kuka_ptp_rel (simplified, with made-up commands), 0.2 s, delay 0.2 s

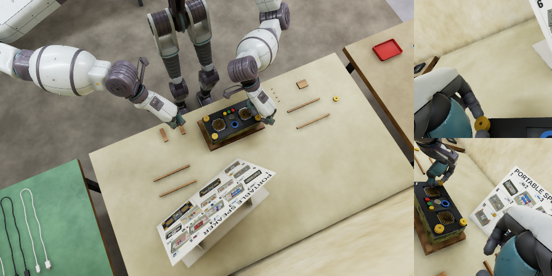R joints 43 79 -54 139 54 -54 31, 438 -237 193, -1 0 -100, 83 55 0, 15, tips 24 34 133, 26 83 135, 9 55 92. L joints 23 23 -40 123 -8 -106 66, 534 103 75, 3 1 -100, -87 -49 -3, 9, tips 24 -37 133, 26 -77 136, 8 -55 90. Torso joints 569. Base. Camera 861 -262 1185, -29 12 -95, 41 91 -1

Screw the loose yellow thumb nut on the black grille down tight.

R: GRIP(14.3)
L: GRIP(0.0)
L: SET_thumb({thumb_x -4.0, thumb_y -1.3, thumb_z -0.7})
L: SET_index({index_x 3.0, index_y 1.1, index_z 0.2})
